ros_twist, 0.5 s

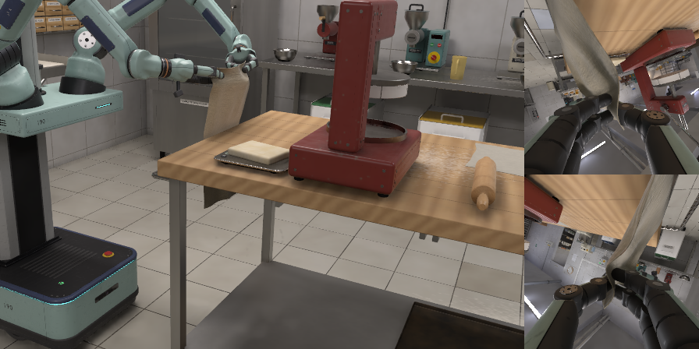R 715 68 1085, 50 85 -17, -85 44 -28, 0, tips 0 -6 177, 15 9 179, -15 8 178. L 715 250 1083, 49 -85 -18, 86 44 27, 0, tips 0 8 178, 15 -9 180, -15 -7 178. Camera 1608 -1515 1384, -39 86 -33, 90 43 5

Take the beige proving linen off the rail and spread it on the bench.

right_twist: {linear: {x: 0.221, y: 0.006, z: -0.050}, angular: {x: 0.16, y: 0.52, z: -0.26}}
right_gripper: {position: 0.000}
right_thumb: {thumb_x: 0.000, thumb_y: 0.000, thumb_z: 0.000}
right_index: {index_x: 0.000, index_y: 0.000, index_z: 0.000}
right_middle: {middle_x: 0.000, middle_y: 0.000, middle_z: 0.000}
left_twist: {linear: {x: 0.219, y: 0.005, z: -0.050}, angular: {x: -0.16, y: 0.51, z: 0.26}}
left_gripper: {position: 0.000}
left_thumb: {thumb_x: 0.000, thumb_y: 0.000, thumb_z: 0.000}
left_index: {index_x: 0.000, index_y: 0.000, index_z: 0.000}
left_middle: {middle_x: 0.000, middle_y: 0.000, middle_z: 0.000}
